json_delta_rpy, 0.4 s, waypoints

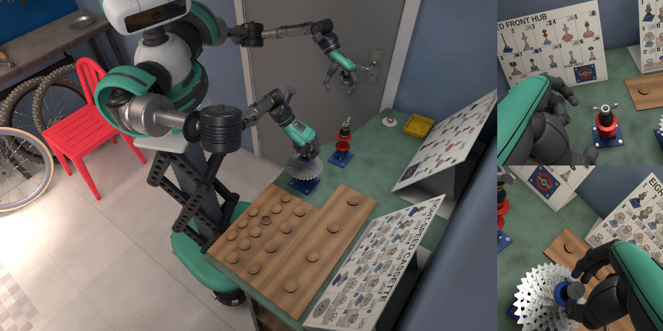R 446 -3 169, 2 -2 -100, 97 -26 3, 31, tips 15 23 124, 24 69 125, 6 69 125, -10 40 61, -22 40 56. L 525 214 271, -8 -42 -90, -98 20 -1, 40, tips 15 -9 117, 15 -85 118, 6 -43 75, -9 -40 66, -21 -39 60. Base. Camera 567 -792 995, -26 62 -74, 95 28 -10

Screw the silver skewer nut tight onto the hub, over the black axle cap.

{"right": {"position": {"x": -2.5, "y": -1.0, "z": 0.7}, "rotation": {"roll": 0.5, "pitch": 0.2, "yaw": 48.2}, "thumb": {"thumb_x": 0.0, "thumb_y": -0.2, "thumb_z": 0.0}, "index": {"index_x": 0.0, "index_y": 0.6, "index_z": 0.0}, "ring": {"ring_x": 0.0, "ring_y": 0.5, "ring_z": 3.6}, "little": {"little_x": 0.0, "little_y": 0.2, "little_z": 1.8}}, "left": {"position": {"x": 0.2, "y": 0.0, "z": 0.4}, "thumb": {"thumb_x": 0.5, "thumb_y": -0.5, "thumb_z": 0.0}, "index": {"index_x": 0.4, "index_y": 0.5, "index_z": -0.5}, "middle": {"middle_x": 0.0, "middle_y": 0.0, "middle_z": -0.1}, "ring": {"ring_x": 0.0, "ring_y": 0.0, "ring_z": -0.9}, "little": {"little_x": 0.2, "little_y": 0.1, "little_z": 0.0}}, "base": {"forward": 0.0, "left": 0.1, "turn_left": 0.0}}
